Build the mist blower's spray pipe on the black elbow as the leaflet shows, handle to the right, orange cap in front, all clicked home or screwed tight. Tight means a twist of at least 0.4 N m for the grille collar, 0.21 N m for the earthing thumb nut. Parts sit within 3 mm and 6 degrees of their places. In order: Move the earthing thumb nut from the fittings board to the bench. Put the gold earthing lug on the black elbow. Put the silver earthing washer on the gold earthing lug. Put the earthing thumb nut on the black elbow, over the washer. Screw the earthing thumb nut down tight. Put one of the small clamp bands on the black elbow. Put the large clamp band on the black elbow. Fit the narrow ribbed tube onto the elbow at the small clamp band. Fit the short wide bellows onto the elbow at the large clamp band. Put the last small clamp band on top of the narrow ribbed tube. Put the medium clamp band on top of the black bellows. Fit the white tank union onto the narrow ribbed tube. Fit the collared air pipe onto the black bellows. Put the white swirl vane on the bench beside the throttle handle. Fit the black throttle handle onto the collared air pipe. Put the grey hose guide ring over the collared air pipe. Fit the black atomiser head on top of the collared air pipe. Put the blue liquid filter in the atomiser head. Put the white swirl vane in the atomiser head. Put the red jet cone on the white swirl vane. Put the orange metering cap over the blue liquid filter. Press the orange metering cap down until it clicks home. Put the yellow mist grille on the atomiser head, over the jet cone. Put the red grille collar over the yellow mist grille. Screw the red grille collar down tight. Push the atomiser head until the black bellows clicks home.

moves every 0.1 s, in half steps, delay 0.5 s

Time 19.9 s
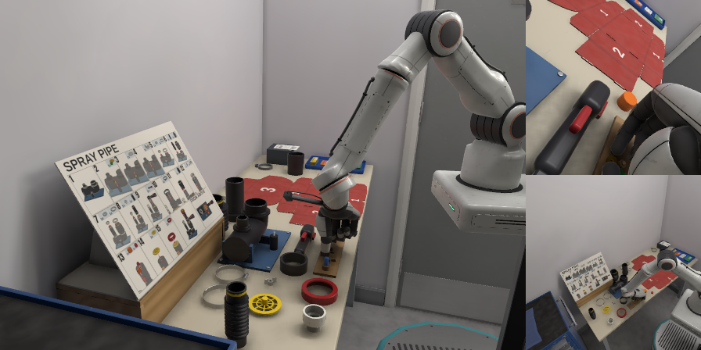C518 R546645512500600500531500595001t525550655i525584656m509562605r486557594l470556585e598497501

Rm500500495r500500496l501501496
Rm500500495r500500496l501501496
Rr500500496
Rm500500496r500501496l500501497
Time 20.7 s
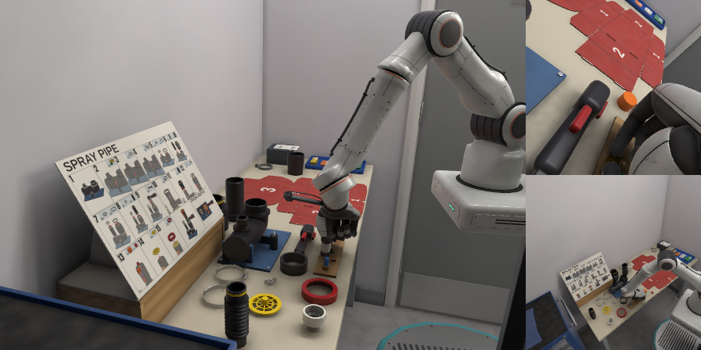C518 R546645512500600500531500595001t525550654i526582656m509562598r486557588l470557579e598497501

R501476504
R501470502t500502499i500498499m500500502r500500501l501499502
R501466502m500500503r500500502
R503478501m500500503r500500502l501499502
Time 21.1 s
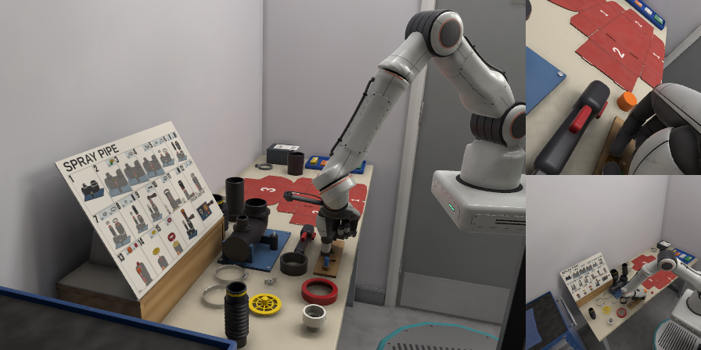C518 R546645512500600500531500595001t525550654i526582656m509562593r486558583l470558575e598497501

Rm500500502r500500502l500499502
hold
hold
R494482502500498500500
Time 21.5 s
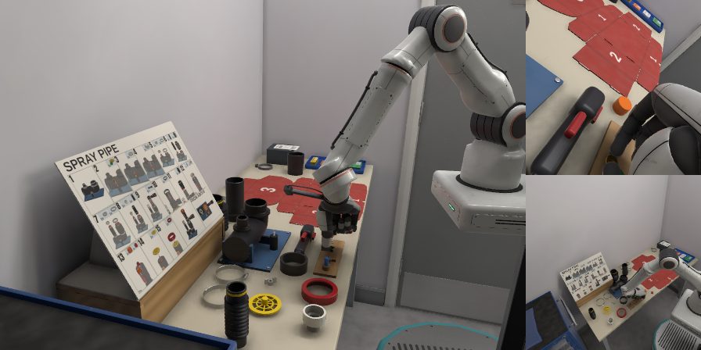C518 R546640512500600500531500595001t524550654i526582657m509563592r486559583l469558575e600494502

R486462503500494500500
R468446505499486498500
R451442507501480497500
R427448510501476497500
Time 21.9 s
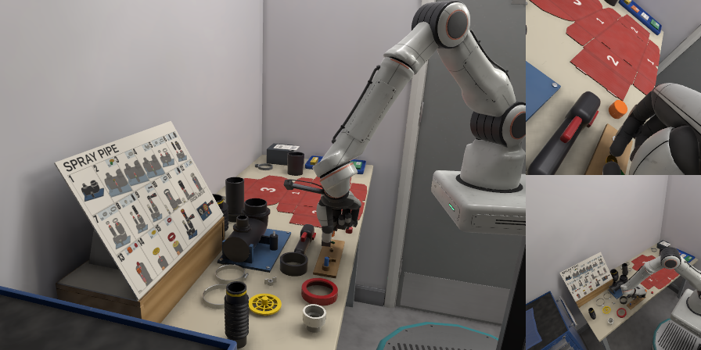C518 R546637512500600500531500595001t524550654i526582657m509563595r486559585l469557577e601493502

R410458511500472500500i500497499
R400476513500472500500t501503499r500500499l501500499
R400494513502474499500i501496498m500500499r500501498l501501499
R412510511502476499500t501504499m500500498l501501498
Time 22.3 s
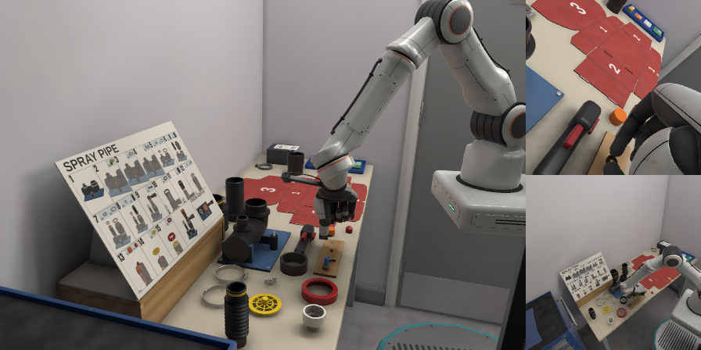C518 R542630512501600500526500597001t524550654i526582657m509563596r486559586l469557578e604490504

R431518510501480502500t500504499m500500497r499501497l500501498
R462526507
R488530502499496504500m500501498
R500522500
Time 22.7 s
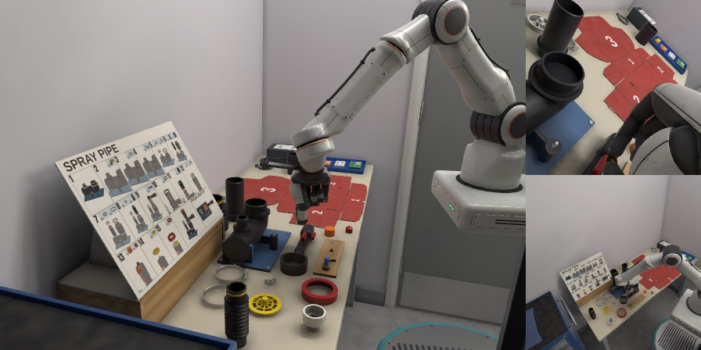C518 R521621515503600500504499600001t525550654i525582657m509563596r486559585l469557577e599494506

hold
hold
R503498501500500500500
hold
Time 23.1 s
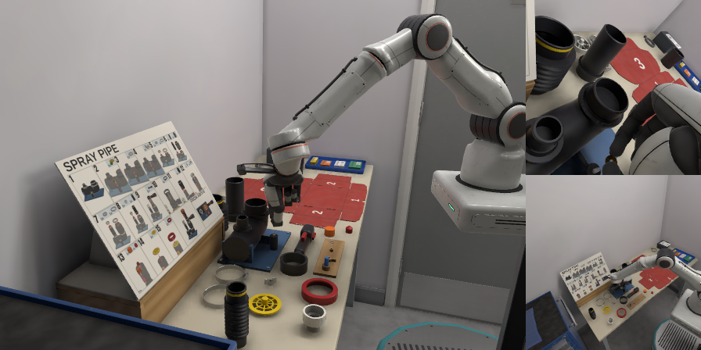C518 R508625517504600501493499600001t525550655i526582657m509563593r485560582l469558575e594500506

hold
R501506497
R502512495499500503500
R506512498
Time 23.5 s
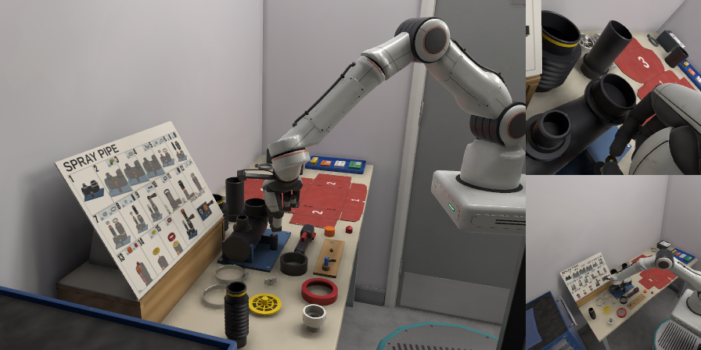C518 R508628517503600501492499600001t525550655i526582657m509564592r485560582l469558575e593501506

R505506502
R504504505
R504504505
R504506505
R503506503i500497499l501500499
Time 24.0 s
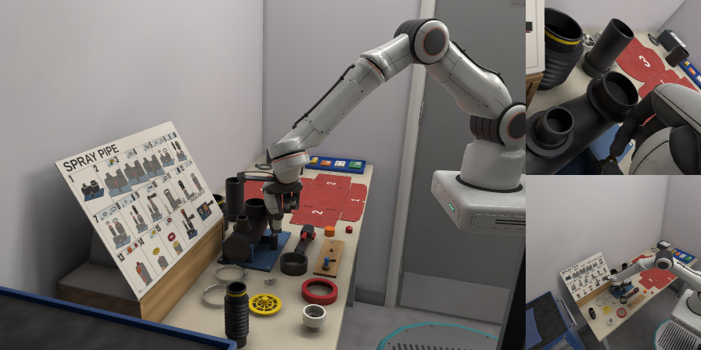C518 R508629516502600501492499600001t525550655i526582657m509564592r485560582l469558575e592502505

Rt500503499i500499500m500499502r500500501l501500500
Rm500499503r500500502l501499502
Rm500499503
Rm500500503r500500502l501499502
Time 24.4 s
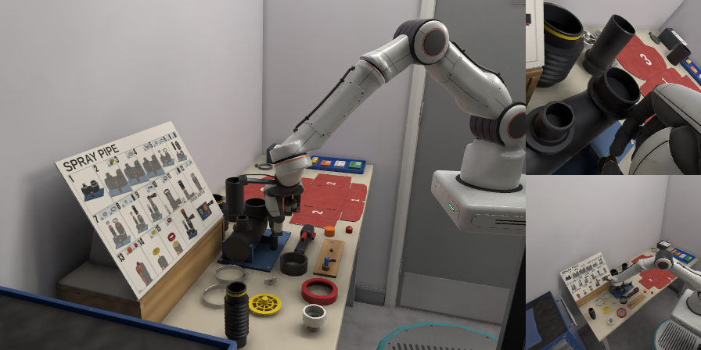C518 R509631516502600501492499600001t525550655i526582656m509564592r485560582l469558575e592502505

R501500504
R501504504500504500500
R501506502500508500500r500500501
R501508502500508500500t501503498
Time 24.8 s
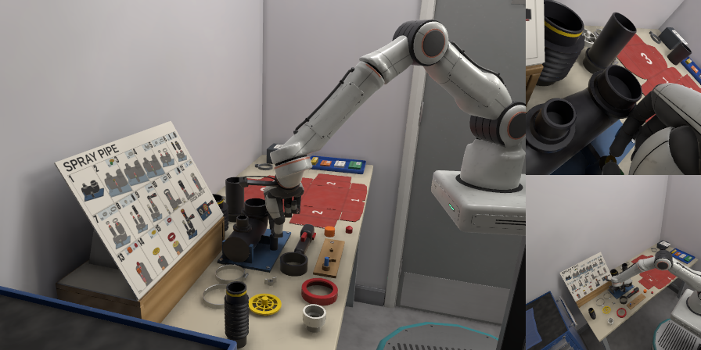C518 R509632516502600501492499600001t524550655i526582657m509563593r486559583l469558575e592502505

R503508503500508500500i500498499
R503510503499508498500m500500499r500500499
R501510504497508499500t500504498r500500498l500501499
Rt500505498i500498499m500500497r500501497l500501498
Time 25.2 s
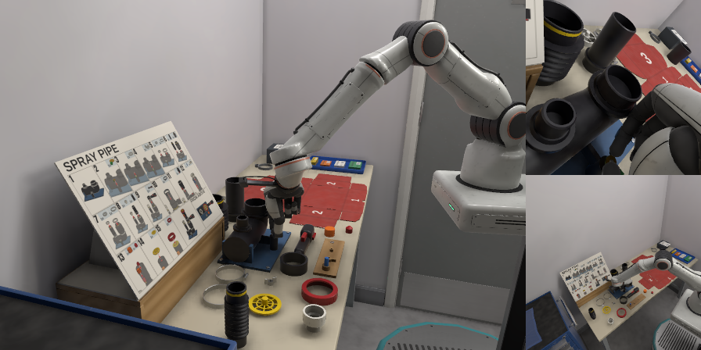C518 R509632516502600501493499600001t524550655i526582657m509563596r486559585l470557577e592503505

Rt501505498
Ri500498500m500501497r500501498l501501498
hold
hold
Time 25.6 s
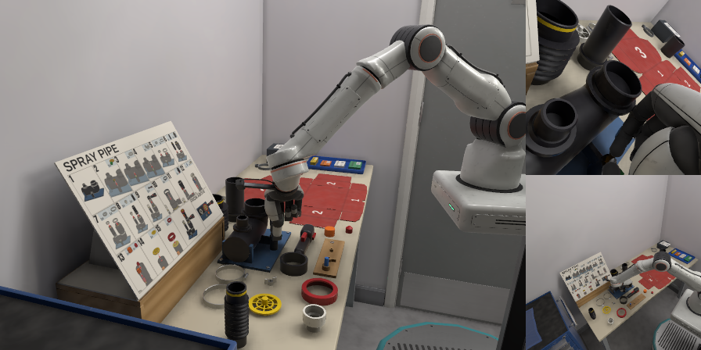C518 R509634516502600502499498600001t525550655i526581656m510563596r486559586l470557577e590505505

R501502502
R501498502
hold
R501498504500500500500r499500499
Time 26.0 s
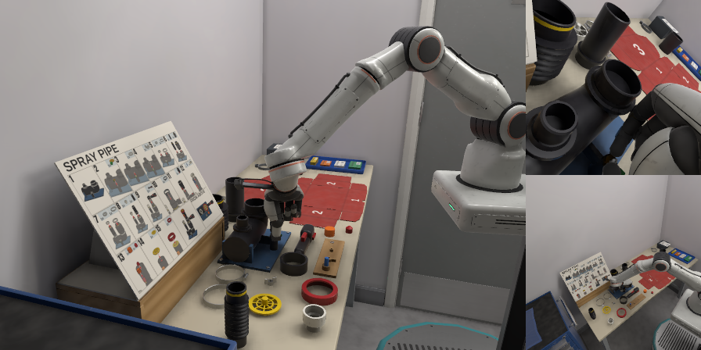C518 R509634516502600501502499600001t524550654i526581656m510563592r486560582l469558575e590506505

hold
hold
Rt500503499i500499500
Rt500499500i500500499r501500500
Ri500501500
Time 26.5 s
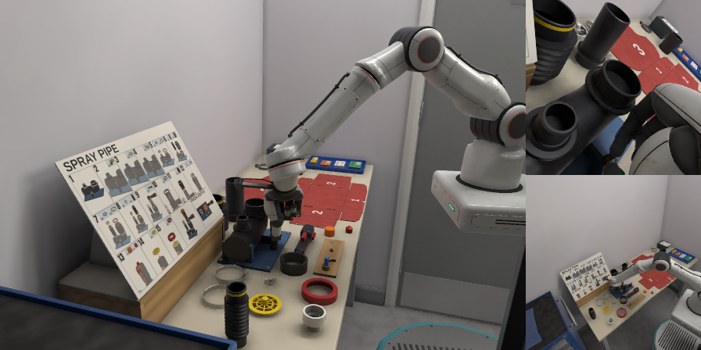C518 R509634516502600501502499600001t524550655i526581656m510564592r486560582l470559574e590506505

Rt500498500i500502500
R503498501t500497500i499503501
Rt500497500i499504500r499500500
Rt500496500i499505500
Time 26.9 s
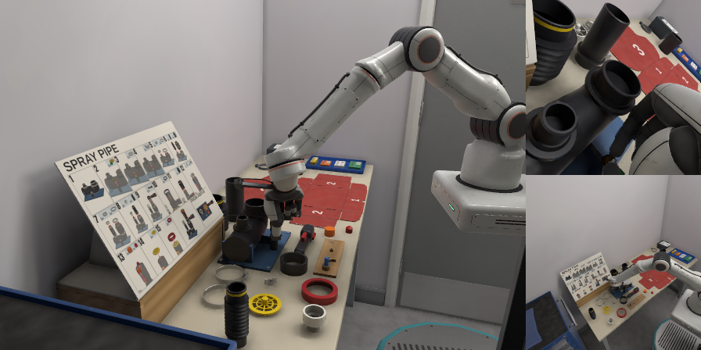C518 R509634516502600501502499600001t524549655i526581656m510564592r485560582l469559574e590506505

Rt500498500i499505500
hold
hold
R501490502
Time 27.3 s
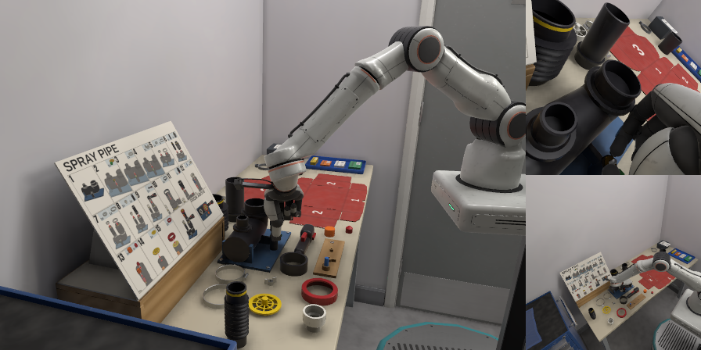C518 R509634517502600501502499600005t524547655i525583656m510564592r486560582l470559574e590506505

R501478502
R503464501i500499500
R503454501t500501500m500499506r501499503l500498503
R503454501m499499508r501500505l500497504
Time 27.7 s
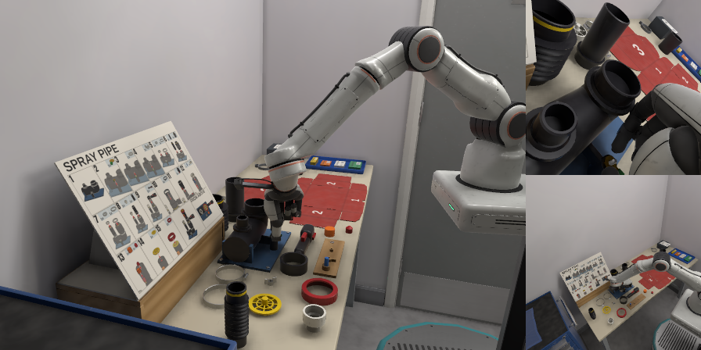C518 R509634517502600501502499600010t524544655i525588656m510564592r486560582l469559574e590506505

R503464501m499500509r500499505l500497505
R503476501m500499507l501498504
Rm500499505r499500503l501499504
Rm500500503r500500503
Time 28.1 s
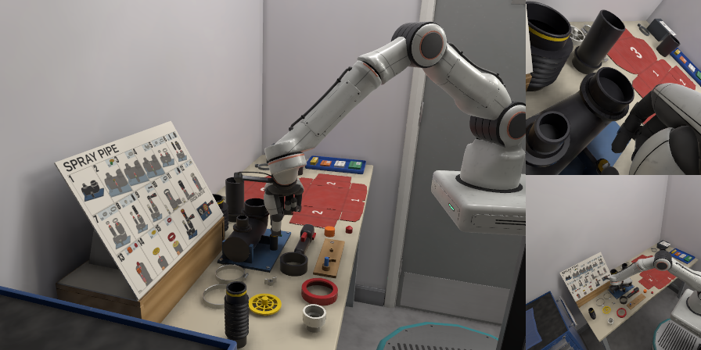C518 R509629517502600501502499600010t524544655i525588656m510563592r486560582l469559574e591503505

R501498502r500500503l501500502
Rr500500503l500500502
Rm500500501r500499502l500501502
R504498501t500503500i500497500r500498503
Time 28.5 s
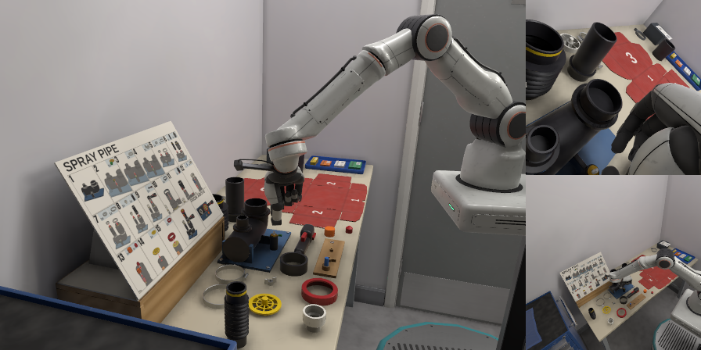C518 R509622517502600501502499600008t524545655i525588657m509562603r486559588l470555580e594499506

R514492503500506500500t501503499i501497499r500499501
R528486507500512500500t501511495i502490495m500500497r500500498l501501498
R552494513500522500500t500501499i500498499m500501500r499500500l501500500
R575508518500532500500t501507497i501493497m500500498r500500498l500500498
R593516521499538503500t500496503i499504503m500500502r500500502l500500502
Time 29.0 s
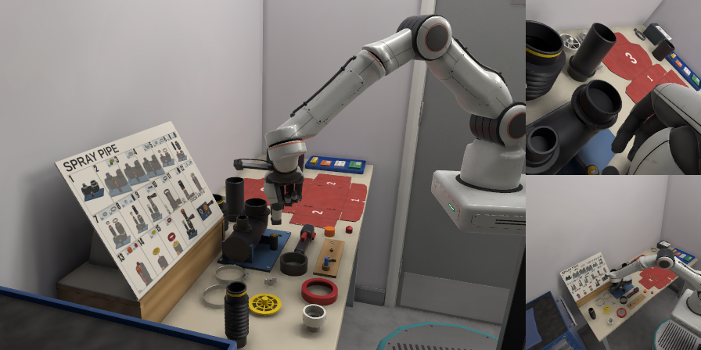C518 R509622517502600501502499600008t524545655i525588657m509562605r486558592l470555584e594499506

R602518522501542502500l500500501
R604518524500544500500
R602520522499544498500
R593518521499540498500
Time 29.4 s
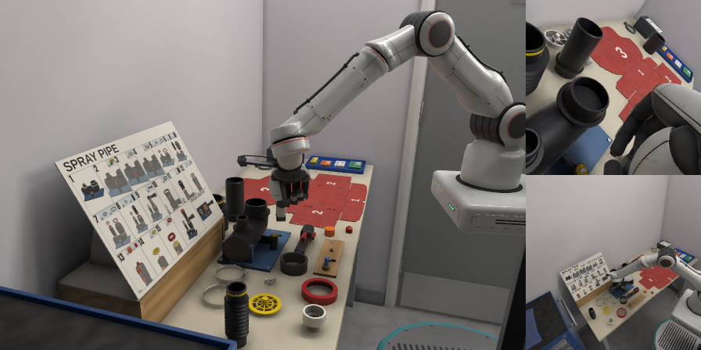C518 R515621518502600501511499599000t525553652i526581654m509562603r486557592l470556583e596497507

R576518517499534498500
R551522511499522498500
R524526506501510497500
R510518503
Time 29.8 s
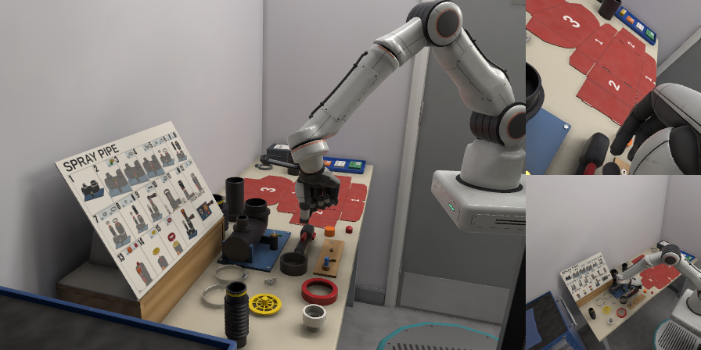C518 R535625522500600500540500592002t525549655i525584656m509562605r486557594l470556584e600491509

R503506501
hold
hold
R503522501
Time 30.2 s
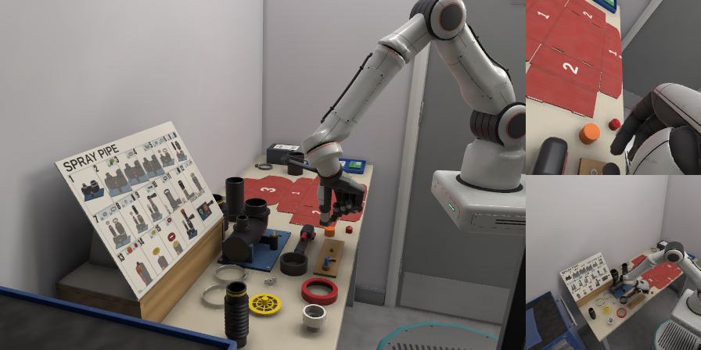C518 R552630525499600500562501579003t525549655i525585657m509562605r486557594l469556584e602489512

R502542499
R502548499
R502538499
R503534501
